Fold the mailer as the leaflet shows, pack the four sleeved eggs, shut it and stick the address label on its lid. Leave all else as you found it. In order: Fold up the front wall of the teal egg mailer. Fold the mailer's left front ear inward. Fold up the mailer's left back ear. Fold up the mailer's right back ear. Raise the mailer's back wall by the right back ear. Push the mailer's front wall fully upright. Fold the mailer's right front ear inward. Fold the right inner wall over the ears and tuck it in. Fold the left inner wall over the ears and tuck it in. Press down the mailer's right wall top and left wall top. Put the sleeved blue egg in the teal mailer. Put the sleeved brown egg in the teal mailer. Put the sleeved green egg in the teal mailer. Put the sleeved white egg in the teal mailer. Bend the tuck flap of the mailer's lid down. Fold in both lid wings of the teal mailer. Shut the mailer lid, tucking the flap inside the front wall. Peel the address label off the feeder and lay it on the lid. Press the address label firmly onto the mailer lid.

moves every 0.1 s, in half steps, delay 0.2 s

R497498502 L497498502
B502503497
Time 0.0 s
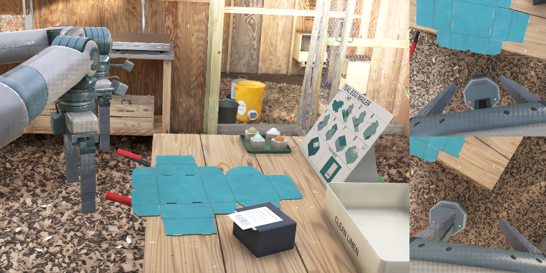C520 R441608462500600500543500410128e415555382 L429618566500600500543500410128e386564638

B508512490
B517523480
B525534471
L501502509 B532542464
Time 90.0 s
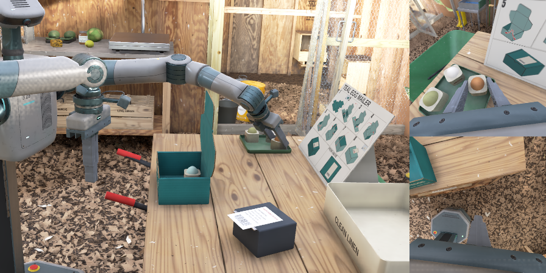C520 R434627519500600500472500404000e360563475 L577658685552574543564500423052e476596709

L497498499500500500496
hold
hold
L497498502500500500506
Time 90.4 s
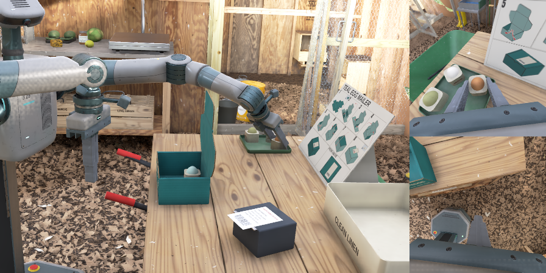C520 R434627519500600500472500404000e360563475 L577658685551574543564500423049e476596709

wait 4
L499498503
hold
hold
hold
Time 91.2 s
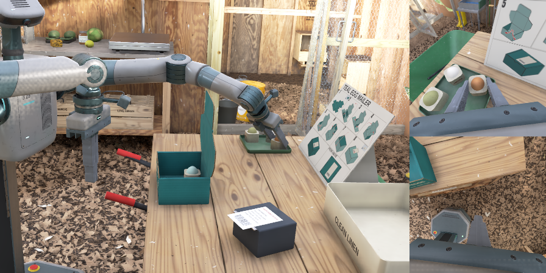C520 R434627519500600500472500404000e360563475 L577658685551574543564500423049e476596709

L497480502
L497464502
L498444501
L494434499
L476428492496504500500
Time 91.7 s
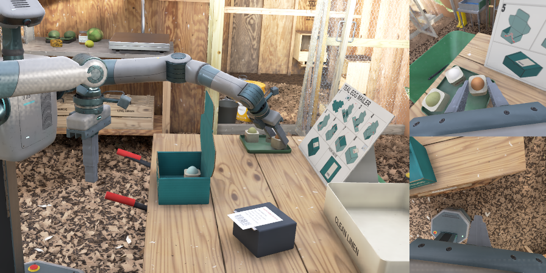C520 R434627519500600500472500404000e360563475 L577653685551574543564500423049e476593710

L453428482492508503500e485452536
L422434471486512504500
L397446461483514506500
L381456454483516506500
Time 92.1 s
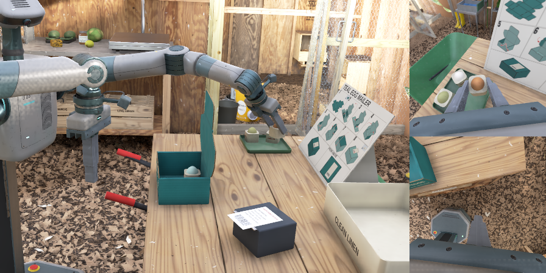C520 R434627519500600500472500404000e360563475 L571642682553576538561497421049e473585716

L377462452483516506500
L375464451484516505500
L375466451484516505500
L375466451486516504500
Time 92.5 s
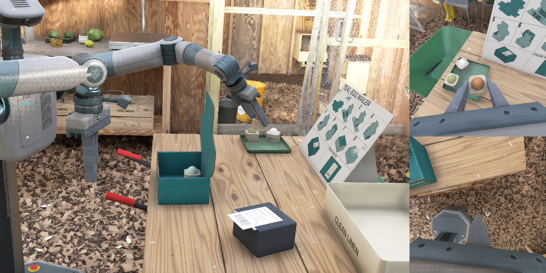C520 R434627519500600500472500404000e360563475 L551634674554581525553491416049e467581729

L375466451489516505500
L376466450490516504500
L375468451492516503500
L375466449493514500500e488474510
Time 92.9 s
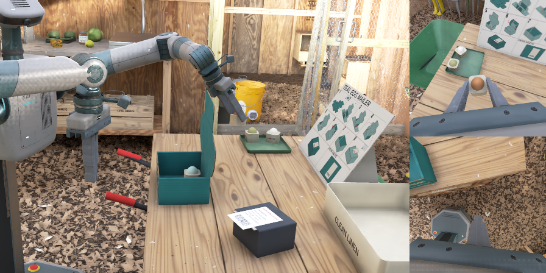C520 R434627519500600500472500404000e361563475 L530629666554583514545485412049e463578736

L374466450494514499500e491470501
L375466451496514500500e495468492
L376468450497514499500e498464482
L378470445499514498500
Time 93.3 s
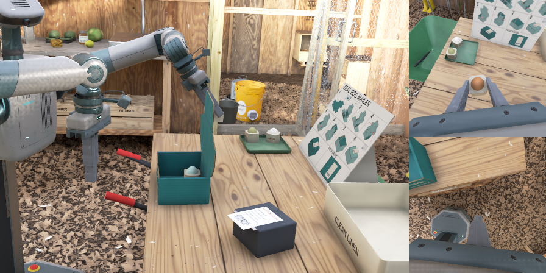C520 R434627519500600500472500404000e361563475 L509623657556582506537481409049e461573737

L382472437499514498500
L396476421502512499500
L411484405503512498500
L440496386505512497500e531460369
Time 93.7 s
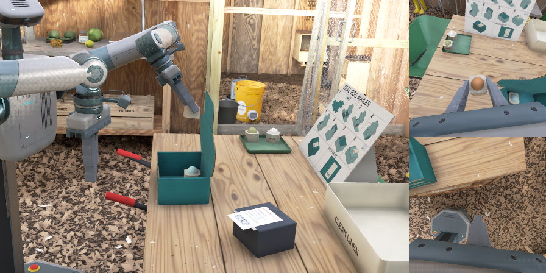C520 R434627519500600500472500404000e361563475 L489618647558581501529480406049e462566730

L467506377507512496500e530472360
L494514371507510496500e527486360
L514520373507510496500e525502364
L528526376508510495500e519510370
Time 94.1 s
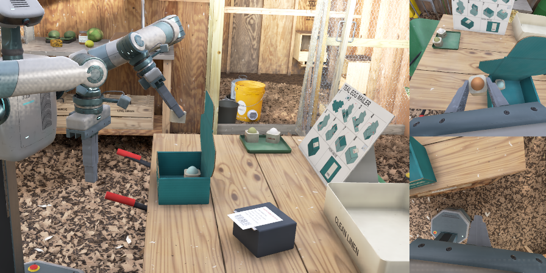C520 R434627518500600500472500404000e361563475 L482619626560580501523484404049e467560707

L539528378509510492500
L544530382511510491500
L548530385514510491500
L549530386514510491500
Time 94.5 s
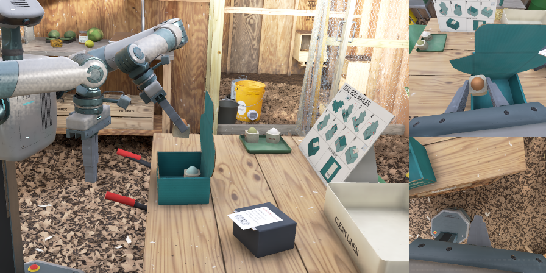C520 R434627518500600500472500404000e361563475 L488624605562578503518489402049e470561684

L546532393515508493500
L539534412512506493500
L528534435510504494500
L518524465
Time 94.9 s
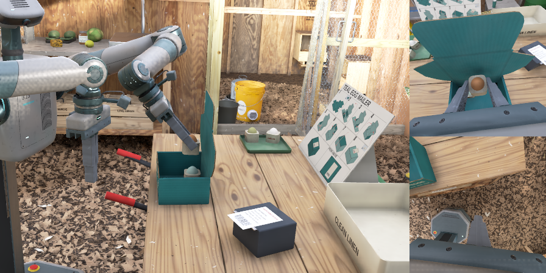C520 R434627518500600500472500404000e361563475 L496629586565576507513498401049e469566664

hold
hold
hold
L497498502
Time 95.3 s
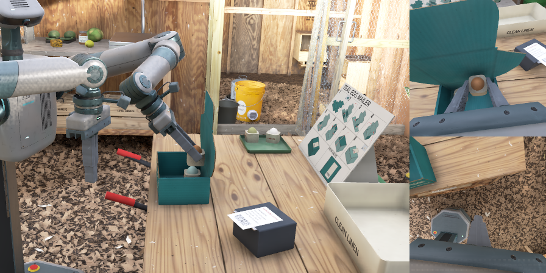C520 R434627518500600500472500404000e361563475 L498633581567574508512500401049e468568658

hold
L498514501
L499540503
L501570502
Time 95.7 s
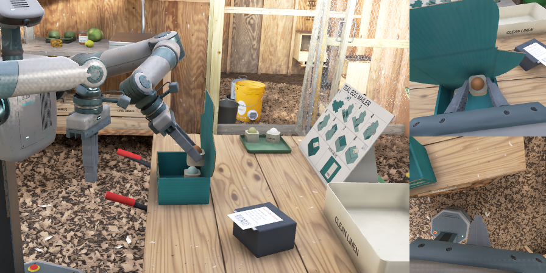C520 R434627518500600500472500404000e361563475 L498633581567574508512500401049e468568658

L501586502500502500500
L498588501
L498582504
L497566502
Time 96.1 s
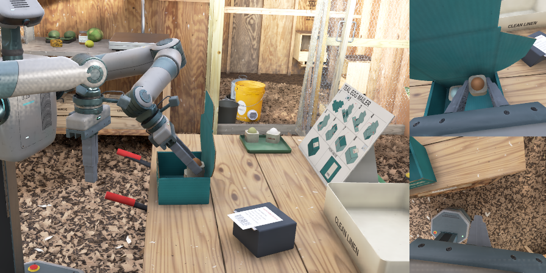C520 R434627518500600500472500404000e361563475 L499647581567574508511500401049e470576657

L498546504
L499528503
L498520504
L498514504
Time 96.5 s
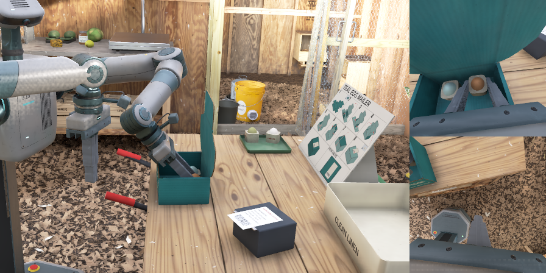C520 R434627518500600500472500404000e361563475 L499656581567574508511500401049e471582656

L498506501
L498502501500500500515
hold
hold
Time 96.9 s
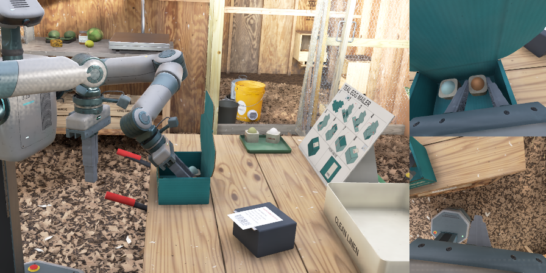C520 R434627519500600500472500404000e361563475 L498658581567574508511500401059e472583655

hold
L499496503
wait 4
L499474503
L499450503
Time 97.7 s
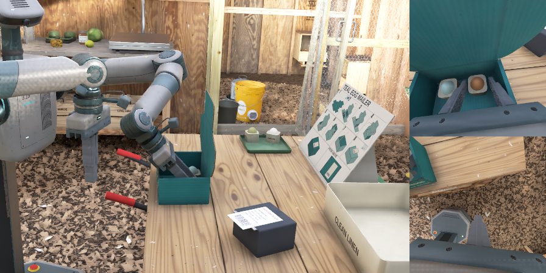C520 R434627518500600500472500404000e361563475 L499658581566574508511500401064e472583655

L498424501
L497414502
L497406502
L495408508498500501500
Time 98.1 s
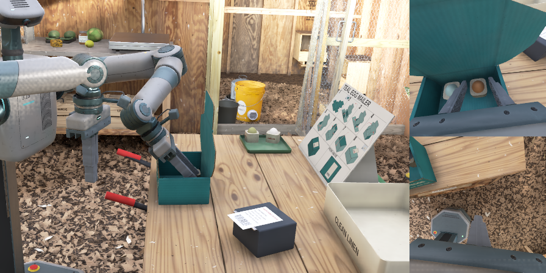C520 R434627518500600500472500404000e361563475 L499648581567574508511500401064e471577657

L485418528496500509500
L472432558494500520500
L456458592493500530500
L445478615490500537500
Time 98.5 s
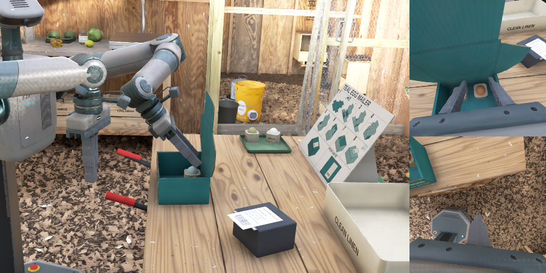C520 R434627518500600500472500404000e361563475 L496634585563578506511499401064e470568663

L439496628491500539500
L439502633491500539500
L448506635492500536500
L462506638494500535508
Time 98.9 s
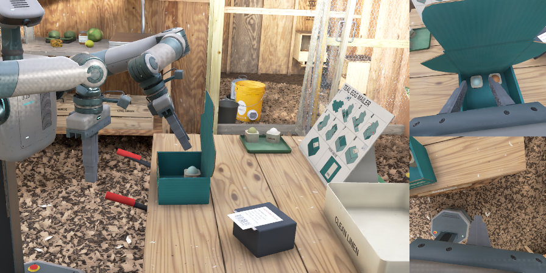C520 R434627519500600500472500404000e361563475 L487631605545589501511496401064e473568687

L481504639494500532500
L501502641495500529500e474530654
L521502638497500525500
L538500635498500523500
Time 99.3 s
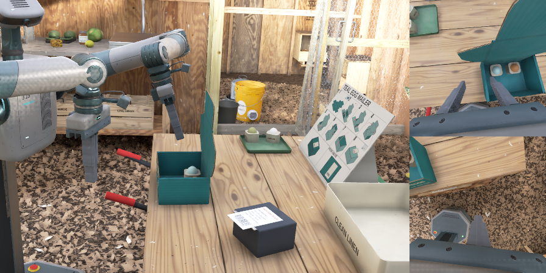C520 R434627518500600500472500404000e361563475 L483632628528596497512494401072e471573714

L554498627498500520500
L565498622499498517500
L575500616500498514500
L582500611499498510500
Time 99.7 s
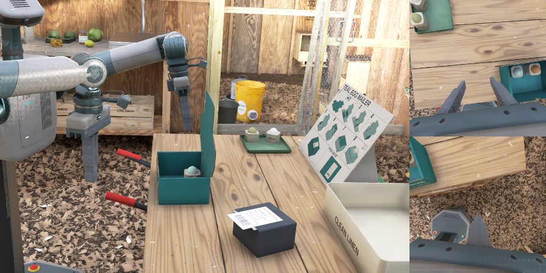C520 R434627519500600500472500404000e361563475 L492632650516599495512493401072e464579735

L589500607500500507500e477516545
L592500605502500506500
L598500599504498502500
L603502596
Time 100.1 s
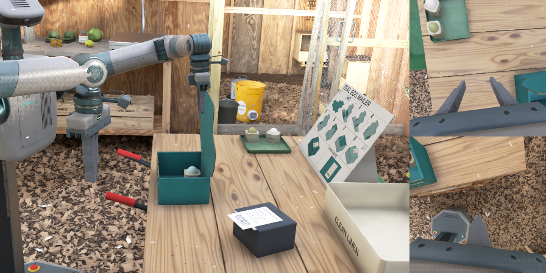C520 R434627519500600500472500404000e361563475 L506632668509599495513494401072e460583744

L608504593504498495500
L611504590506498494500
L612504588506498491500
L614504584507498489500
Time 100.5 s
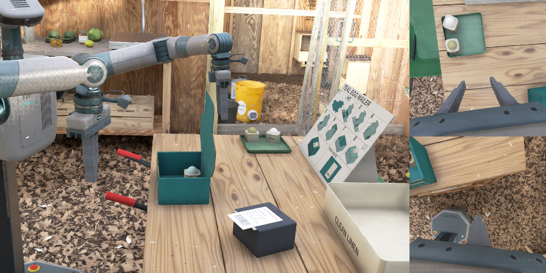C520 R434627519500600500472500404000e361563475 L525633684509600496514495401072e459585745

L614508584509498485500
L611514579508498483500
L587526563509500485500
L559536541506500487500e512510485
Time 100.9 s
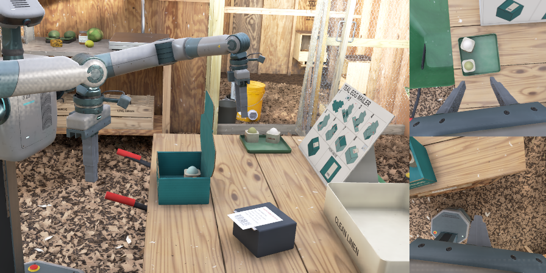C520 R434627519500600500472500404000e361563475 L544635699515599500515498401072e462586741

L531530519
hold
L503502501
hold
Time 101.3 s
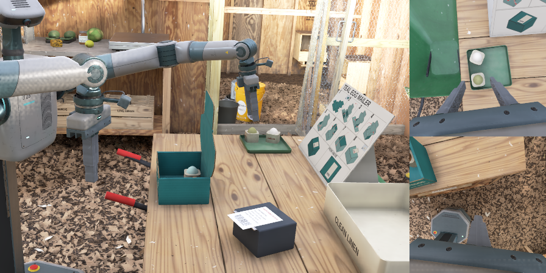C520 R434627519500600500472500404000e360563475 L552640704520598502515499401072e463587740

hold
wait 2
L498498497
hold
hold
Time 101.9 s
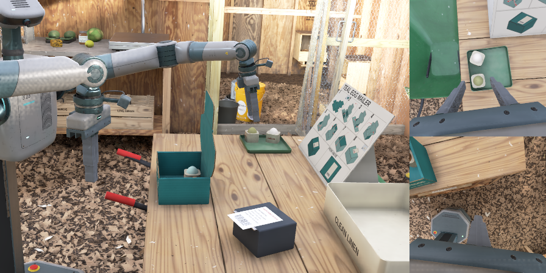C520 R434627519500600500472500404000e361563475 L552640704521598503515500401072e463587740

hold
hold
L497522502
L495548503
L495570503
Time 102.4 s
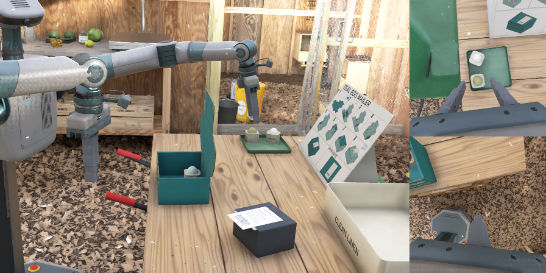C520 R434627519500600500472500404000e361563475 L552640704521598503515500401072e463588740

L496574500
L497572499
L497562499
L498540501502502499500
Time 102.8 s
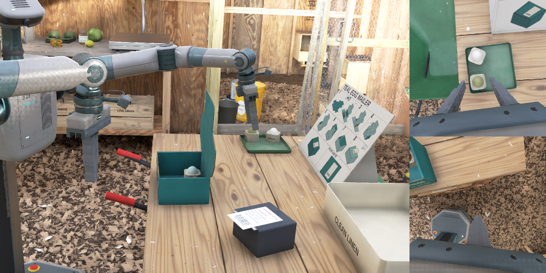C520 R434627519500600500472500404000e361563475 L552652704521598503515500401072e463593742

hold
hold
hold
L497498499500500500496
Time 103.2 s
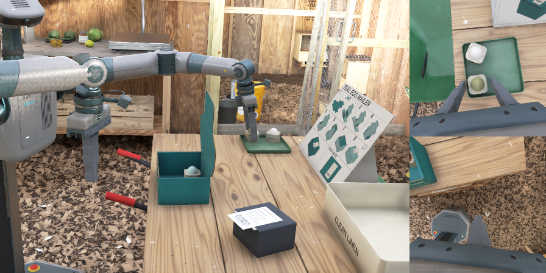C520 R434627519500600500472500404000e361563475 L552659704521598503514500401072e463596743

hold
L497498499500500500496
hold
L497498499500500500496
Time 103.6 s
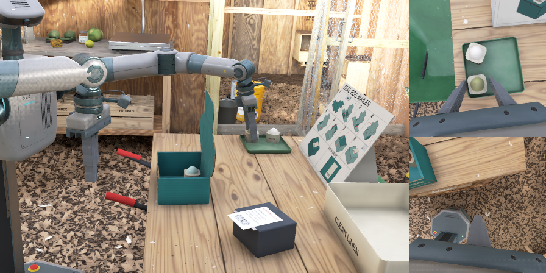C520 R434627519500600500472500404000e361563475 L552659704521598503514500401065e463596743

hold
L498498501500500500496
hold
L498498501500500500496
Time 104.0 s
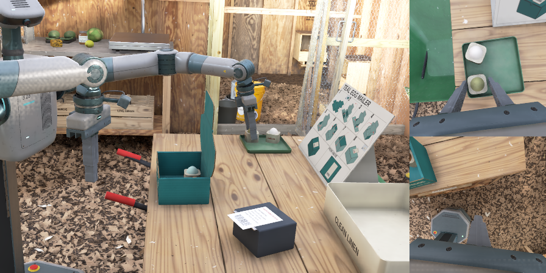C520 R434627519500600500472500404000e361563475 L552659704521598503514500401057e463596743

hold
L497498499500500500496
hold
L497498499500500500496
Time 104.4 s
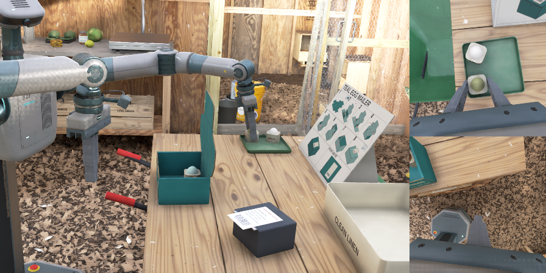C520 R434627519500600500472500404000e361563475 L552659704521598503514500401050e463596743

hold
L498498501500500500496
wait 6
L498480501
L498462501
L498444501
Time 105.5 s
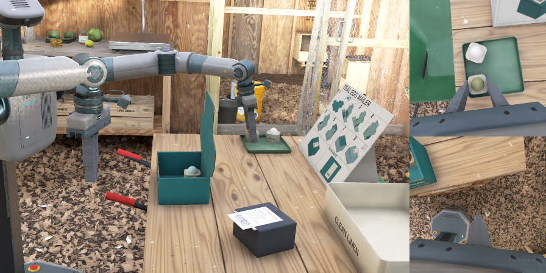C520 R434627519500600500472500404000e361563475 L552659704520598503514501401049e463596742

L493436497
L477432482
L455432462501500502500
L427446437503500505500
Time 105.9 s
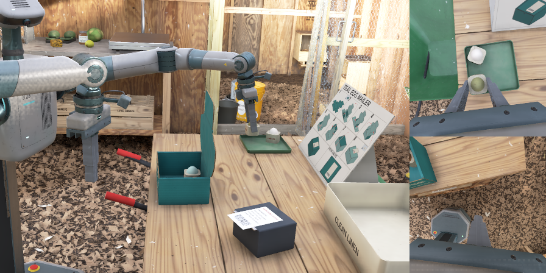C520 R434627519500600500472500404000e361563475 L551649704521598503514500401049e462592742

L409462420
L397478409504500507500
L393484405e502480492
L391486403502500506500
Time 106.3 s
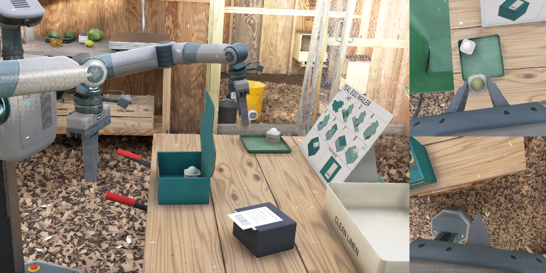C520 R434627519500600500472500404000e361563475 L538642692519598505514503401049e461588743

L390486404
L390484404500500504500
L391480406
L391476406500502504500
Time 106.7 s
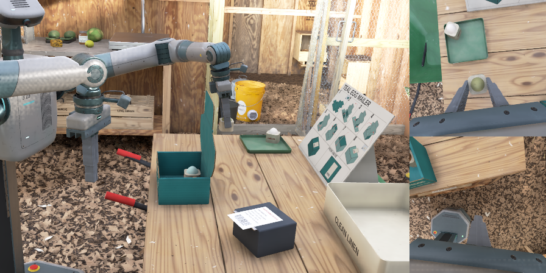C520 R434627519500600500472500404000e361563475 L520639675517598507514504401049e462585741

L391474406
L393470405e521468447
L396468402e522462437
L405470394498500501500
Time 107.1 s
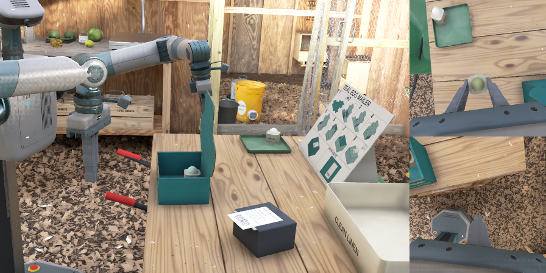C520 R434627519500600500472500404000e361563475 L502635659516598507513505401049e465581735

L417476387
L432482377497502499500
L446488369
L463494363496502498500e526480372
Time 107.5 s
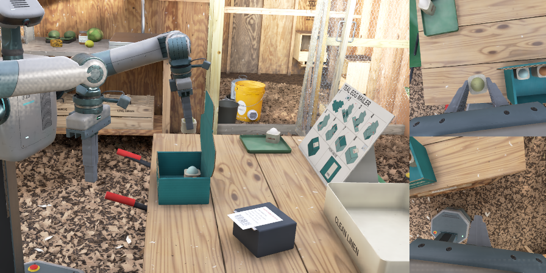C520 R434627519500600500472500404000e361563475 L487631640516598507513504401049e469574720

L475498360495502496500e520482367
L484502361496502493500
L487506366
L490516390495500496500
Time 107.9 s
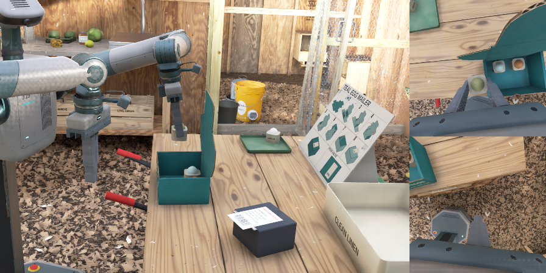C520 R434627518500600500472500404000e361563475 L482630616518598505512503401049e473571698

L493522417495500496500
L497518454
hold
L498500497
